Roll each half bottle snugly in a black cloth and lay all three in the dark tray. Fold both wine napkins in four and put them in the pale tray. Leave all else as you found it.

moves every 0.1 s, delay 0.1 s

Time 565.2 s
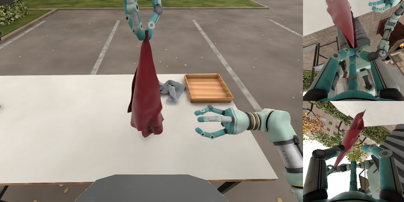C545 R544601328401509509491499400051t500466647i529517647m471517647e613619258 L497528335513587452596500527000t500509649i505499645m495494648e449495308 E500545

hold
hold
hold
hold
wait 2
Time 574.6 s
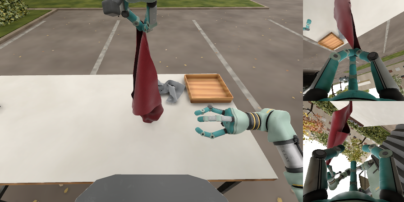C545 R544601328401509509491499400051t500466647i529517647m471517647e613619258 L497528348500587550400500501000t500508648i504498645m494494649e437473281 E500545

hold
hold
hold
hold
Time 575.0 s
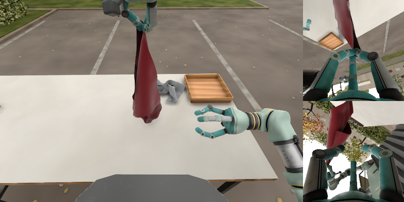C545 R544601328401509509491499400051t500466647i529517647m471517647e613619258 L497528348500587550400500501000t500508648i504498645m494494649e437473281 E500545

hold
hold
hold
hold
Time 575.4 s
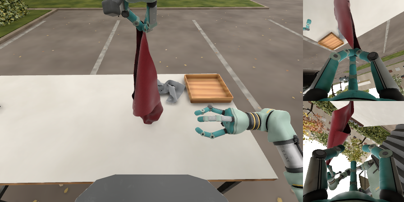C545 R544601328401509509491499400051t500466647i529517647m471517647e613619258 L497528348500587550400500501000t500508648i504498645m494494649e437473281 E500545

hold
hold
hold
hold
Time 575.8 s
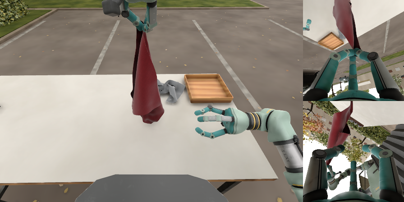C545 R544601328401509509491499400051t500466647i529517647m471517647e613619258 L497528348500587550400500501000t500508648i504498645m494494649e437473281 E500545

hold
hold
hold
hold
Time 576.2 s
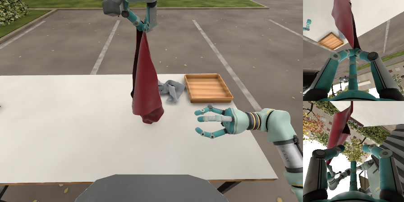C545 R544601328401509509491499400051t500466647i529517647m471517647e613619258 L497528348500587550400500501000t500508648i504498645m494494649e437473281 E500545

hold
hold
hold
hold
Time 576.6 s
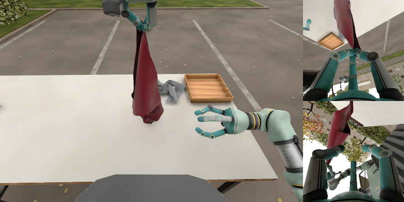C545 R544601328401509509491499400051t500466647i529517647m471517647e613619258 L497528348500587550400500501000t500508648i504498645m494494649e437473281 E500545

hold
hold
hold
hold
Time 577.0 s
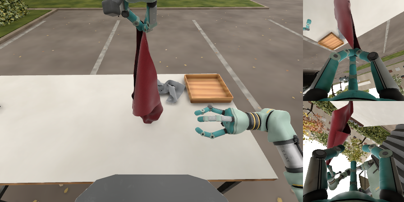C545 R544601328401509509491499400051t500466647i529517647m471517647e613619258 L497528348500587550400500501000t500508648i504498645m494494649e437473281 E500545

hold
hold
hold
hold
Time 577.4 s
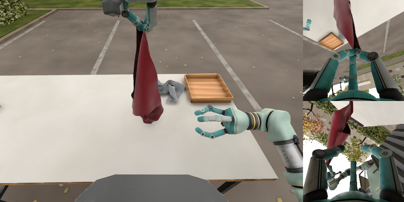C545 R544601328401509509491499400051t500466647i529517647m471517647e613619258 L497528348500587550400500501000t500508648i504498645m494494649e437473281 E500545

hold
hold
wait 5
R497500499
R495501499500499500500
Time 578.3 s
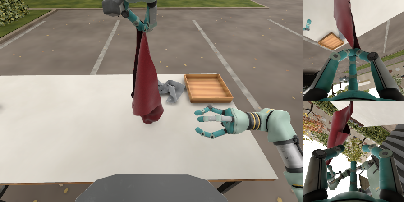C545 R544601328401509509491499400051t500466647i529517647m471517647e613619258 L497528348500587550400500501000t500508648i504498645m494494649e437473281 E500545

R493502499500498500500
R491503500501497500500
R488504501501497500500
R486505501500497500500
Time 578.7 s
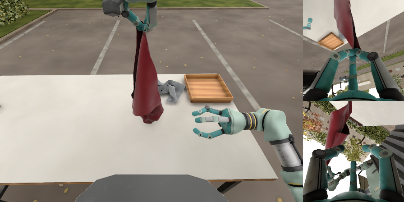C545 R541602329401509505494500400051t500466647i529517647m471517647e611620260 L497528348500587550400500501000t500508648i504498645m494494649e437473281 E500545

R484506501500497500500
R484506501500496500500
R484506501500496500500
R484505502500496500500
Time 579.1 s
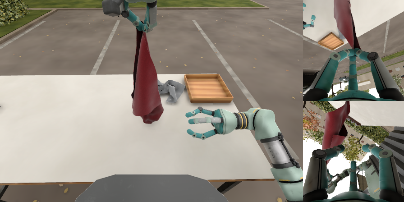C545 R536605329400508501499500400051t500466647i529517647m471517647e607622263 L497528348500587550400500500000t500508648i504498645m494494649e437473281 E500545

R484505501500497500500
R484504501501497500500
R484504501501496500500
R484504502500496500500
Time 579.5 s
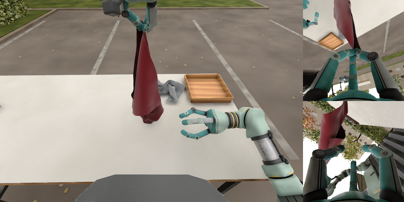C545 R530607330400508496504500400051t500466647i529517647m471517647e603623266 L497528348500587550400500500000t500508648i504498645m494494649e437473281 E500545

R484503502500496500500
R484502502500497500500
R484502502500497500500
R484502502500496500500
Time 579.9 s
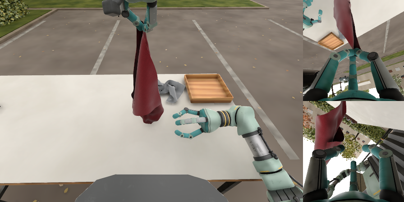C545 R525609331401508492508500400051t500466647i529517647m471517647e600624270 L497528348500587550400500500000t500508648i504498645m494494649e437473281 E500545

R484501502500496500500
R484501502500497500500
R483500501500498500500
R482500501501498500500
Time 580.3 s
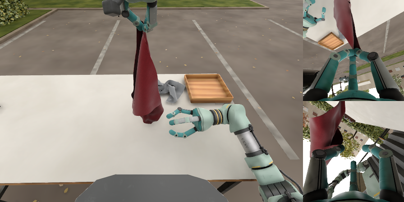C545 R519609332401507487513500401051t500466647i529517647m471517647e596624274 L497528348500587550400500500000t500508648i504498645m494494649e437473281 E500545

R481500501501498500500
R481500502500498500500
R481500502
R481499502500499500500
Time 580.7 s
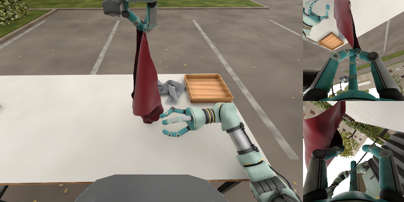C545 R513610333401507485515500401051t500466647i529517647m471517647e591625277 L497528348500587550400500500000t500508648i504498645m494494649e437473281 E500545

R482499502500498500500
R484499503
R486499503
R489498504501499500500
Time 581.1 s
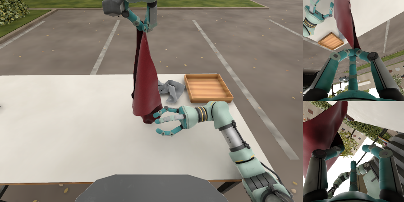C545 R507610334402507483517500401051t500466647i529517647m471517647e587625280 L497528348500587550400500500000t500508648i504498645m494494649e437473281 E500545

R491494506
R493490508
R495487507500500500500
R497485505
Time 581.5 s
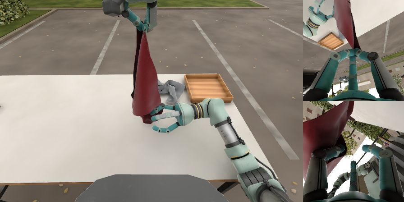C545 R504608337402507482518501402051t500466647i529517647m471517647e584624284 L497528348500587550400500500000t500508648i504498645m494494649e437473281 E500545

R498484502
R499483500
R500483499
R500483499
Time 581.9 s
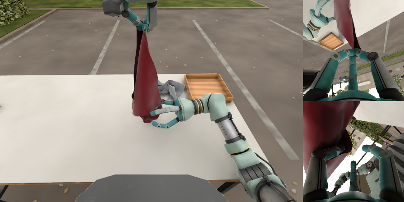C545 R504602338402507482518501402051t500466647i529517647m471517647e585622286 L497528348501587550400500500000t500508648i504498645m494494649e437473281 E500545

R500484499
R500486499
R500489499
R499491499
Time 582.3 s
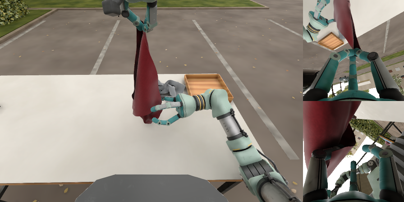C545 R504597338402507482518501402051t500466647i529517647m471517647e586620288 L497528348501587550400500501000t500508648i504498645m494494649e437473281 E500545

R499494499
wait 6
R500499499
hold
hold
hold
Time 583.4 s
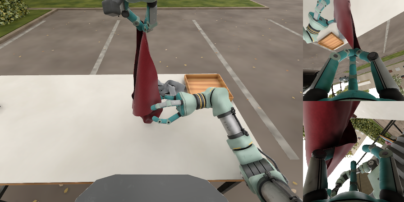C545 R504596338402507482518501402051t500466647i529517647m471517647e586620288 L497528348501587550400500501000t500508648i504498645m494494649e437473281 E500545

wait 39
R500499500t500505500i496498500m504498500
Ri495497500
R501499501t500506500m505497500
R501498501t500506500i495497500m505497500
R501498501t500505500i495497500m505497500
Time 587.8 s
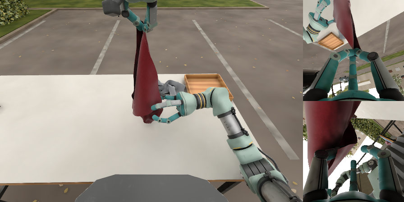C545 R505596338402507482518501402041t500472647i525514647m475514647e586620289 L497528348501587550400500500000t500508648i504498645m494494649e437473281 E500545

R501499501t500505500i495497500m505497500
R501499501t500505500i495497500m505497500
R501499501t500505500i495497500m505497500
R501498501t500505500i495497500m505497500
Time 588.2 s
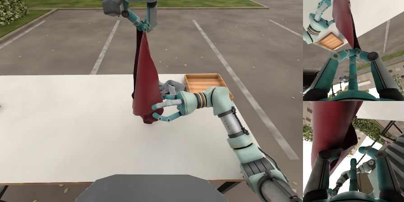C545 R505596339402507482518501402027t500479647i519511647m481511647e587619289 L497528348501587550400500501000t500508648i504498645m494494649e437473281 E500545

R501499501t500505500i495497500m505497500
R501499502t500505500i495497500m505497500
R501499502t500505500i495497500m505497500
R501498501t500505500i495497500m505497500
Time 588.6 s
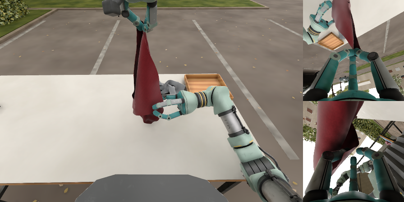C545 R506596340402507482518501402015t500485647i513507647m486508647e587619290 L497528348501587550400500501000t500508648i504498645m494494649e437473281 E500545

R501498501t500505500i495497500m505497500
R501499501t500505500i494497500m505497500
R501499501t500505500i494497500m505497500
Rt500506499i494497499m506497499
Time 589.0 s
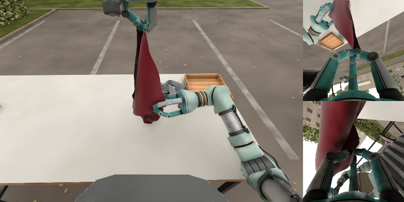C545 R507596341402507482518501402003t500490647i508505648m492505647e587618290 L497528348501587550400500500000t500508648i504498645m494494649e437473281 E500545

Rt500507499i493495499m506496499
Rt500503499i493495498m507495499
Rt500508497i491494495m507495496
Rt500518490i479487485m519488486
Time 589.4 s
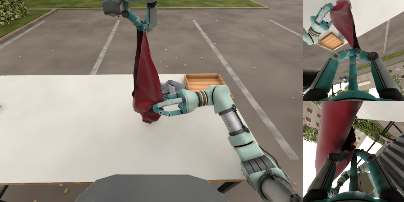C545 R507596341402507482518501402000t500490649i506505650m495504649e587618290 L497528348500587550400500500000t500508648i504498645m494494649e437473281 E500545

Rt500527484i470482475m528483476
Rt500529481i467479470m531481472
hold
hold
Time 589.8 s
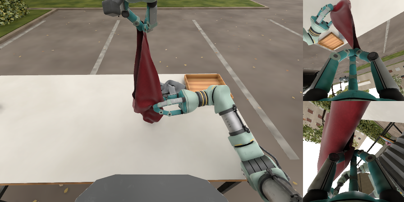C545 R507596341402507483517501402000t500491648i504505649m495502648e587618290 L497528348500587550400500500000t500508648i504498645m494494649e437473280 E500545

hold
Ri470480472
L498499499
Rt500526483
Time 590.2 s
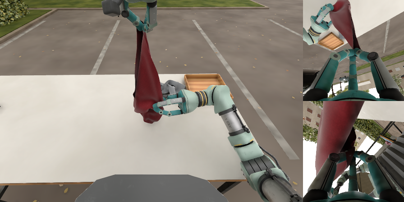C545 R507596341402507482518501402000t500493648i501507647m492501648e587618290 L497528348501587550400500500000t500508648i504498645m494494649e437473281 E500545

hold
hold
hold
hold
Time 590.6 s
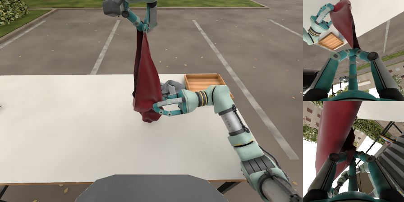C545 R507596341402507482518501402000t500493648i501507647m492501648e587618290 L497528348500587550400500500000t500508648i504498645m494494649e437473281 E500545

hold
hold
hold
hold
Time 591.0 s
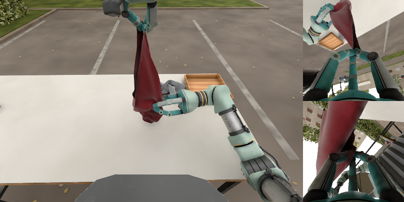C545 R507596341402507482518501402000t500493648i501507647m492501648e587618290 L497528348501587550400500501000t500508648i504498645m494494649e437473281 E500545

hold
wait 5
Rt500523486i476480478m530486477
Rt500521488i479481481m527488480
Rt500519489i481482483m525489482
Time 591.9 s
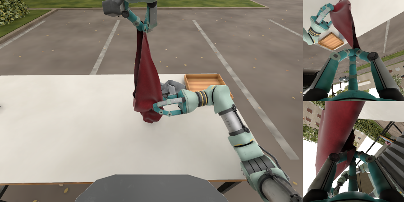C545 R507596341402507482518501402000t500493648i501507647m492501648e587618290 L497528348501587550400500500000t500508648i504498645m494494649e437473281 E500545

Rt500518490i482483485m524490484
Rt500517491i484484486m523490485
Rt500516491i484484487m522491486
Ri485485487
Rt500515492i485485488m521491487
hold
Ri486485488
Rm520492487
hold
hold
hold
hold
hold
hold
hold
hold
hold
Ri486485489m520492488
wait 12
Ri486485488
hold
hold
R500498499500500499500 L498499499
R502497498500501498500 L497499501
R504495497500503496500 L495500503499499500500
R505494495500504494500 L494500505498499500500
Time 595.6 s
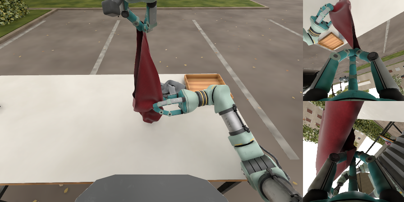C545 R507596341402509483517500401000t500493648i501507648m492501649e588618290 L497528348500587550400500500000t500508648i504498645m494494649e437473281 E500545

R506493494499505492500 L493500507497500500500
R507491494499506490500 L492501510497500500500
R508490494499507489500 L490502511497500500500
R507490493499507489500 L489502511497500500500
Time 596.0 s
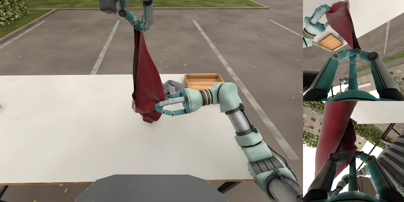C545 R510594340402519490510498401000t500493648i501507648m492501649e595614289 L494529352500589546400500500000t500508648i504498645m494494649e436475284 E500545

R506490493499507489500 L489502510497500500500
R505489493499507489500 L490502510496500500500
R504489493499507488500 L490503511496500500500
R503489493499507488500 L490503511497500500500
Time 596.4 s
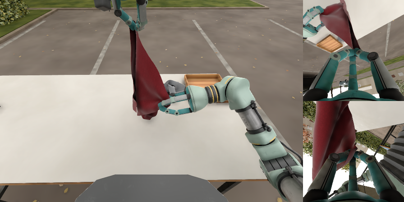C545 R512591338405532498501495400000t500493648i501507648m492501649e602609290 L491530356500591542400500500000t500508648i504498645m494494649e435477287 E500545

R502489493499507489500 L490503511497500500500
R500489492499507489500 L490503511497500500500
R498489492499506489500 L489503511497499500500
R498488493500506489500 L489504512497500500500
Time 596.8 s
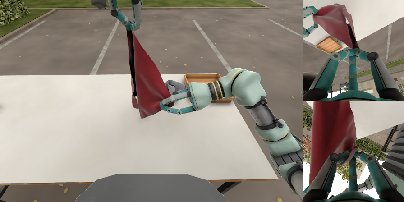C545 R513588336411546506491495401000t500493648i501507648m492501649e606601293 L487532360500592538400500500000t500508648i504498645m494494649e435480290 E500545

R497488493499507488500 L489504512496500500500
R496488493499507488500 L489505513496500500500
R495487492499507489500 L489506512496500500500
R495487492499507489500 L490506512497500500500
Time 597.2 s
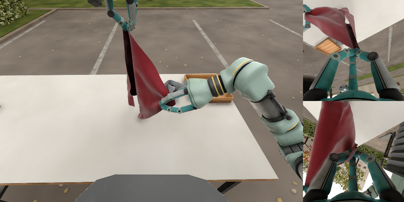C545 R513585334420558512482495402000t500493648i501507648m492502649e608591299 L484534365500594534400500500000t500508648i504498645m494494649e435483294 E500545

R494487492499507489500 L490506511497500500500
R494488492499507488500 L490505511497500500500
R493488492499507488500 L490505510497499500500
R493488492499507489500 L490506509497500500500
